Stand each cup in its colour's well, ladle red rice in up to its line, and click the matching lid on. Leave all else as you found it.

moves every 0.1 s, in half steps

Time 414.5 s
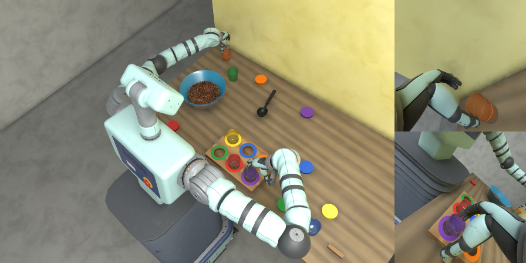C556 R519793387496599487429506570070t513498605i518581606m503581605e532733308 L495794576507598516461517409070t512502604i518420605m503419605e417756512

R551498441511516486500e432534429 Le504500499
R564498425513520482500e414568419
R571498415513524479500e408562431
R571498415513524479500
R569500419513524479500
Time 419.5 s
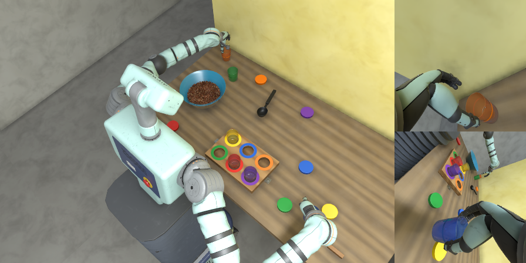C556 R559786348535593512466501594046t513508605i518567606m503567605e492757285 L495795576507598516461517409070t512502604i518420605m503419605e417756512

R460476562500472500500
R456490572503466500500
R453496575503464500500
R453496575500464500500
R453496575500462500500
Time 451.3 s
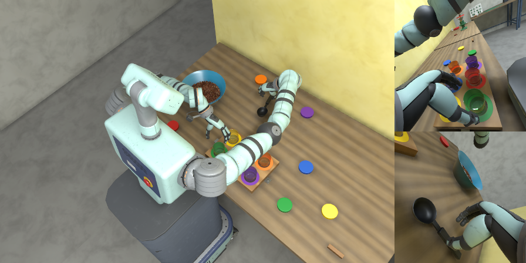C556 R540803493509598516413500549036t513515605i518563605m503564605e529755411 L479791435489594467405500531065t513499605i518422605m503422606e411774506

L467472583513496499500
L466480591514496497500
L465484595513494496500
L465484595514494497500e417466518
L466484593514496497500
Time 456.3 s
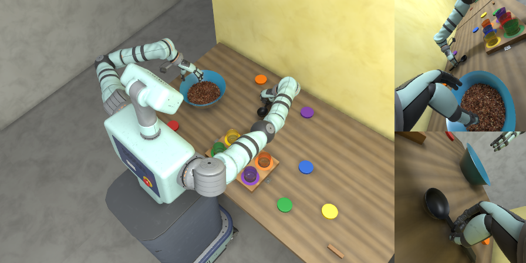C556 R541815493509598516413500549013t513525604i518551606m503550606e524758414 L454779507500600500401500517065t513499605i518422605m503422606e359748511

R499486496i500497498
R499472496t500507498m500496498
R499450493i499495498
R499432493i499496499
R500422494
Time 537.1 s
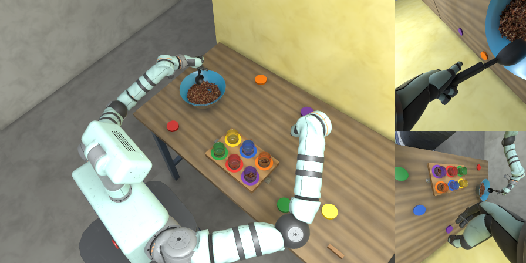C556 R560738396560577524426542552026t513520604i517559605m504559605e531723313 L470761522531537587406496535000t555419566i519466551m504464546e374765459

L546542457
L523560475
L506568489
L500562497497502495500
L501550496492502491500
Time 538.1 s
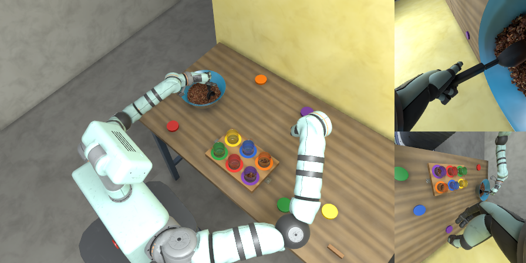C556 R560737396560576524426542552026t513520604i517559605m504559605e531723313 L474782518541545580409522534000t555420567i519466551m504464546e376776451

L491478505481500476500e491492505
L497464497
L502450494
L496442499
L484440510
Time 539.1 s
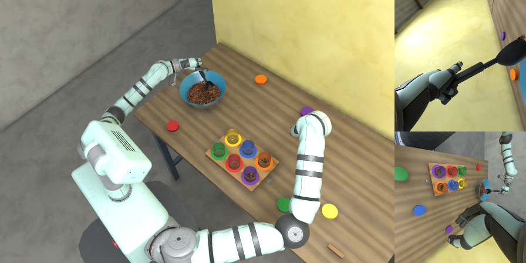C556 R560737396560576524426542552026t513520604i517559605m504559605e531723313 L468765520560550562423555531000t555420567i519466551m504465546e370770455

L539510428477538481500
L553510409482542485500
L560510399486544488500
L565506390492544494500
L569504383497546497500
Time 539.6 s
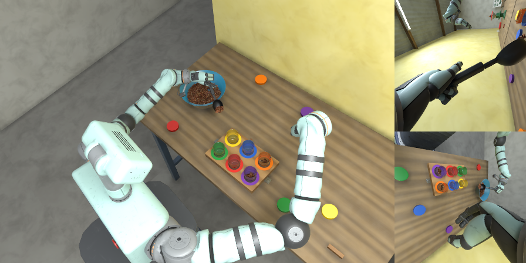C556 R560737396560577524426542552026t513520604i517559605m504559605e531723313 L485769493583548527445568549000t555420567i519466551m504465546e380778450

L571504377498546499500
L574504374500546500500
L573504371500546500500e566494493
L572504367500544503500
L569504365502544501500
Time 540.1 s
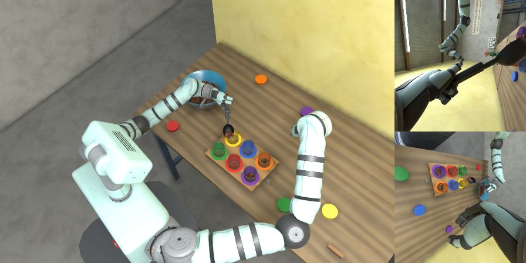C556 R560737396560577524426542552026t513520604i517559605m504559605e531723313 L505771458587548491470568567000t555420567i519466551m504465546e396778447

L562502367504542501500
L545498384514534499500
L525496404525524495500
L506490427535512493500
L491484445542504491500
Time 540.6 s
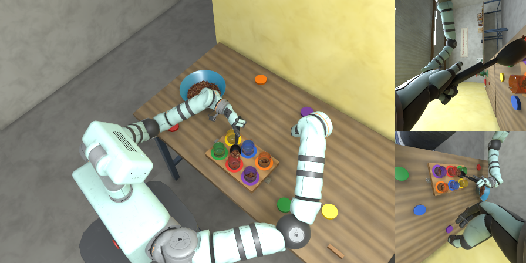C556 R560738396560577524426541552026t513520604i517559605m504559605e531723313 L513770431586548482489551585000t555420567i519466551m504465546e407778442

L485482456543500489500
L485480456540500489500
L486482457539502491500
L487484456537502489500
L486486454537500489500
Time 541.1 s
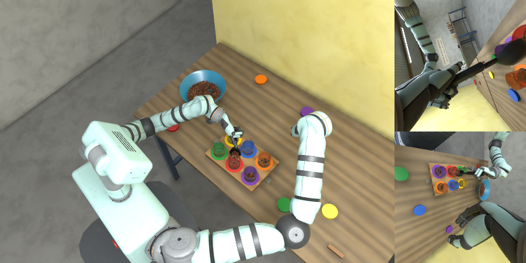C556 R560738396560577524426541552026t513520604i517559605m504559605e531723313 L510766420590543500492517598000t555420567i519466551m504465546e404778444

L486488454539500491500
L484492453539500491500
L484496453537502489500
L484500453537502489500
L486504452539500491500
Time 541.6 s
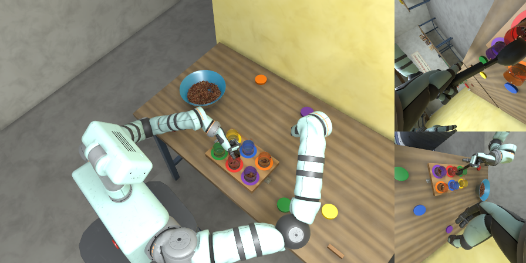C556 R560737396560577524426542552026t513520604i517559605m504559605e531723313 L507765408594531514492480598000t555420566i519466551m504465546e404778444

L486508452539500491500
L484510453537500489500
L487500463530500492500
L488486480521500494500
L487468518505494497500
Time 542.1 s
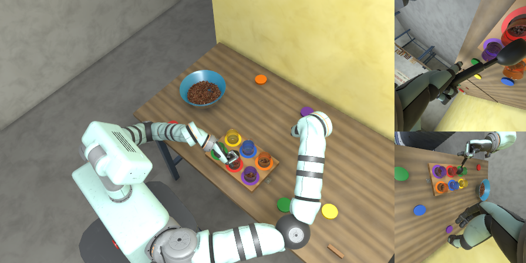C556 R560737396560577524426541552026t513520604i517559605m504559605e531723313 L504765399596519522489455589000t555419566i519466551m504465546e406780440

L485458558493486499500e485484524
L476466594487478500500e461490528
L467478621484472497500e437498528
L460486633485468496500e427500525
L457492636488466495500e428500521
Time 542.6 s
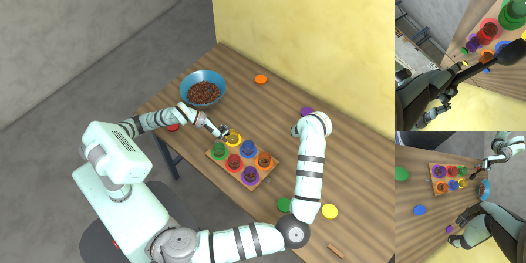C556 R560737396560577524426541552026t513520604i517559605m504559605e531723313 L496758430589521541467467588000t555419566i519466551m504465546e394778448

L456494638488464495500e433498515
L456494638487464494500e439496511
L454494639487464494500e445494509
L452496639487464497500e454494506
L450496638487464497500e462492505
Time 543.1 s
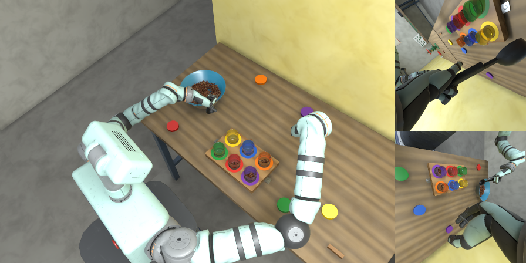C556 R560737396560576524426542552026t513520604i517559605m504559605e531723313 L483758469572525565439479576000t555419566i519466551m504465546e377776451

L449496637488464495500e469490506
L447498638488464495500e478488508
L446498640488464495500e485486508
L444498639488464495500e494484511
L441500636487466497500e501482514
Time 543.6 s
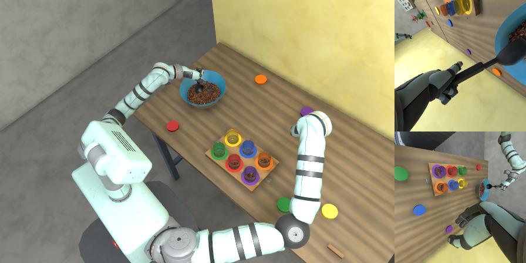C556 R560737396560576524426542552026t513520604i517559605m504559605e531723313 L468758507550531581417491555000t555419566i519466551m504465546e370772454

L444500630487466497500
L447500620488468495500
L460498589493476496500
L472500555496484499500
L485498527497490500500
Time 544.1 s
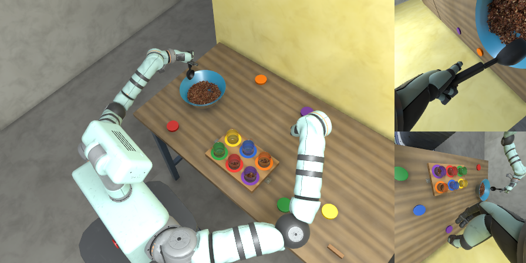C556 R560737396560576524426542552026t513520604i517559605m504559605e531723313 L457759533533537587407497536000t555419566i519466551m504465546e372766458

hold
hold
hold
hold
hold
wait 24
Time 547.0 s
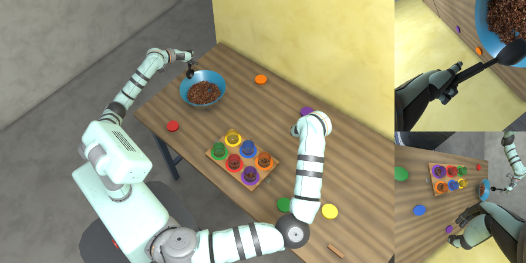C556 R560737396560576524426542552026t513520604i517559605m504559605e531723313 L457759533532537587407497535000t555419566i519466551m504465546e372766458

L514496483
L531498469e525514492
L549506457
L557520451
L545542459502500501500
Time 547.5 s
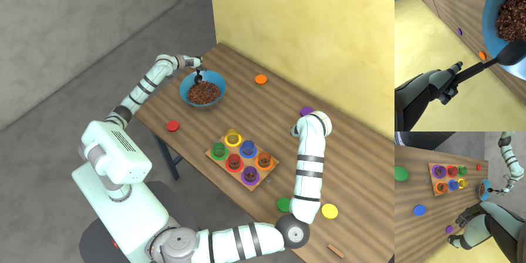C556 R560738396560577524426542552026t513520604i517559605m504559605e531723313 L467763524532537587406496535000t555419566i519466551m504465546e378770455

L525560474
L513566485
L508564491500500497500
L506552489498500496500e509526479
L512534486495500493500
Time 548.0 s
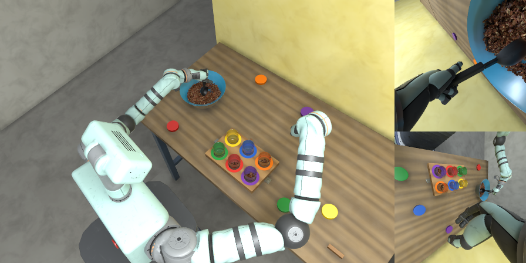C556 R560737396560576524426542552026t513520604i517559605m504559605e531723313 L471779521532537587406498535000t555419566i519466551m504465546e380778449

L516520484494500492500
L518510481492500491500
L514506483487500487500
L508500491484500482500
L497494500479500475500
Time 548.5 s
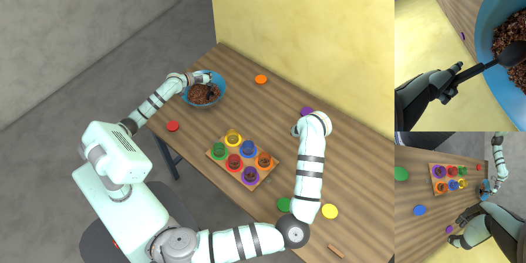C556 R560737396560577524426542552026t513520604i517559605m504559605e531723313 L475782518537542583407514534000t555420567i519466551m504465546e382781446

L489490507477500471500
L491480505481500476500
L496468499487500484500
L501452496495500493500e511494506
L500442497502500501500
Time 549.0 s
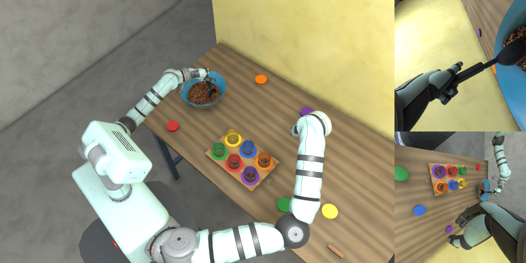C556 R560737396560576524426542552026t513520604i517559605m504559605e531723313 L474775518544546577411532532000t555420567i519466551m504465546e380780448

L486442507500500500500
L472446518494500492500
L465458523483502480500
L467474517475506471500
L486490488473514470500e498508493
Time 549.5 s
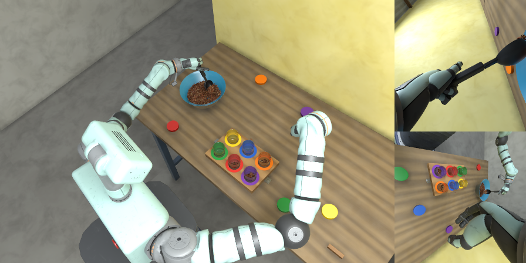C556 R560737396560576524426542552026t513520604i517559605m504559605e531723313 L468765522554549569418549529000t555420567i519466551m504465546e376776452

L509502458473524473500e510518485
L532508428477534478500e519522480
L548512405480540483500
L560512391486542488500
L565510385492542494500
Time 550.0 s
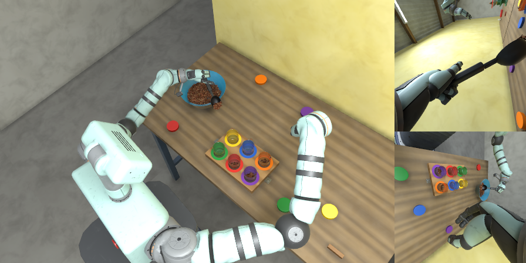C556 R560737396560577524426542552026t513520604i517559605m504559605e531723313 L480768498579548537439567542000t555420567i519466551m504465546e381782446

L567506379497542497500
L571504374500542500500
L572504370500542500500
L570504366500544500500
L569504365502544501500
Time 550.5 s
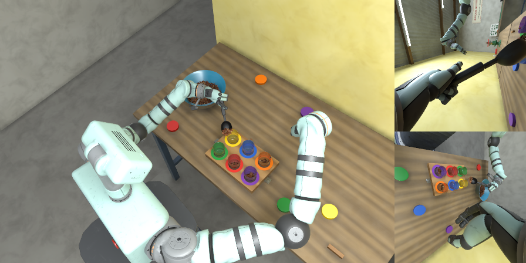C556 R560737396560577524426542552026t513520604i517559605m504559605e531723313 L499770463588548503460568562000t555420567i519466551m504465546e392784442

L566504365503540503500
L554502376510534501500
L538498391521526499500
L518492416533516498500
L501488436541508495500
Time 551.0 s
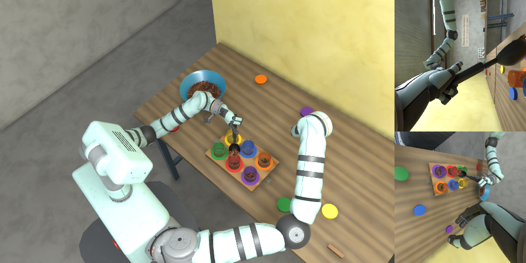C556 R560738396560577524426541552026t513520604i517559605m504559605e531723313 L510770434587549492477554581000t555420567i519466551m504465546e403784437

L494484448544504495500
L492480454544500495500
L492480457541500495500
L493482455541502495500
L492486454541500495500
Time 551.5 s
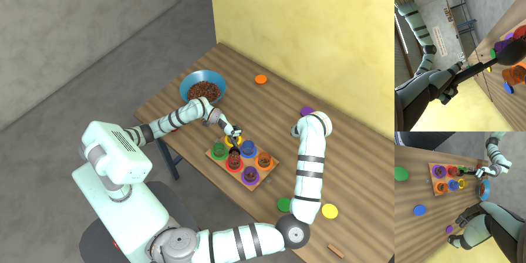C556 R560737396560577524426542552026t513520604i517559605m504559605e531723313 L509766422590543511479519596000t555420566i519466551m504465546e402783439

L492488454538500495500
L491490451538502495500
L491494451541502495500
L491500451541500495500
L491504448539500496500
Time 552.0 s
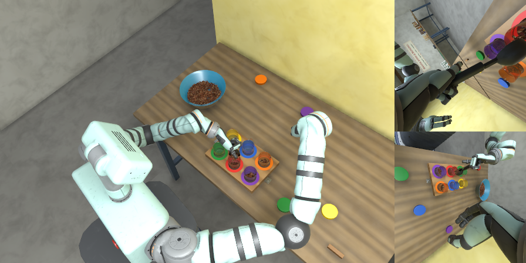C556 R560737396560577524426542552026t513520604i517559605m504559605e531723313 L507765410591532525479482596000t555420566i519466551m504465546e404783437

L491506448539500496500e516512477
L491508451538500495500
L492502460534500494500
L492492475527500496500
L488472508511496499500
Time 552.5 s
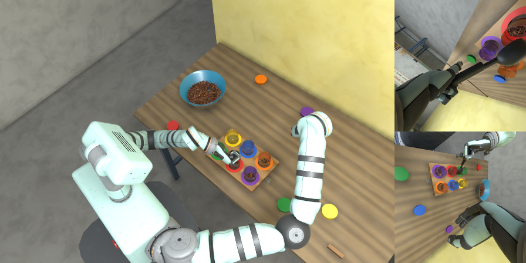C556 R560737396560577524426541552026t513520604i517559605m504559605e531723313 L506765400592519534477455587000t555419566i519466551m504465546e408785433

L484458547496490499500
L475464589487482497500e470492530
L464476621485474496500e446500530
L457484633485472496500e435500532
L454490636487470494500e432500529
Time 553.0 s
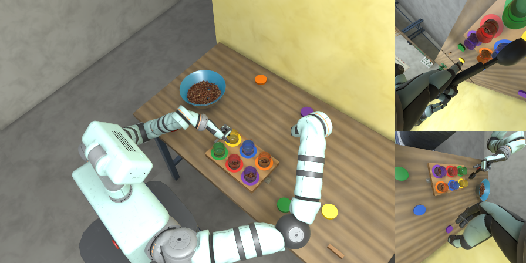C556 R560737396560577524426541552026t513520604i517559605m504559605e531723313 L497758429584521549459466585000t555419566i519466551m504465546e399783441

L453492638487468494500e434498523
L452494639487468494500e439496520
L452494639488468495500e445494516
L450496641488468495500e454492514
L449494640488468495500e460490514
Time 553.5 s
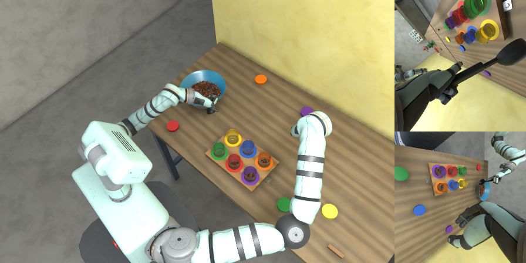C556 R560737396560576524426542552026t513520604i517559605m504559605e531723313 L484758469568525569435479573000t555419566i519466551m504465546e382781446

L446496640488468495500e467488512
L444496639487468494500e474486512
L443498637487468494500e483484514
L443500637488468495500e492482516
L443500637488468495500e499478517
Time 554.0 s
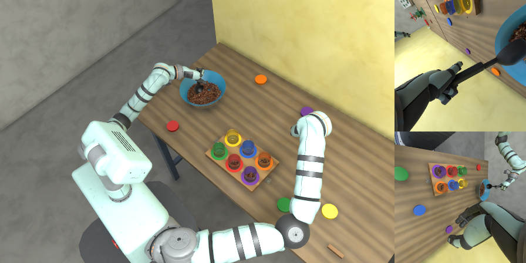C556 R560737396560576524426542552026t513520604i517559605m504559605e531723313 L468758508548532582416490553000t555419566i519466551m504465546e375776451

L442500632488468495500e505476519
L445498619490470497500e509474520
L457500589493478496500e513478516
L472498555494486498500
L487498525497492500500
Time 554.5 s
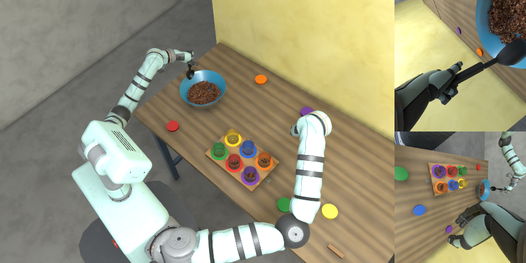C556 R560737396560576524426542552026t513520604i517559605m504559605e531723313 L456759533533537587407497536000t555419566i519466551m504465546e376770455

L496498505500496500500
hold
hold
hold
hold
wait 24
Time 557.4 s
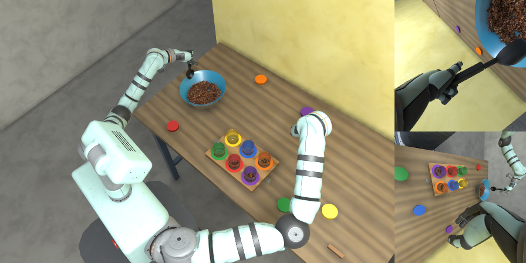C556 R560737396560576524426542552026t513520604i517559605m504559605e531723313 L456759533532537587406497535000t555419566i519466551m504465546e377770456

L509496505500492500500
L518498513500484500500
L524508515500478500500
L527524515502474501500
L524546509502480501500
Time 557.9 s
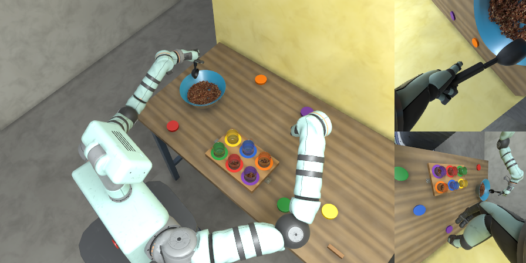C556 R560737396560577524426542552026t513520604i517559605m504559605e531723313 L462763537516537591402496519000t555419566i519466551m504465546e385771455

L514564502502490501500
L509566495502496501500
L512560492
L519546490
L524532486500498500500e530516483
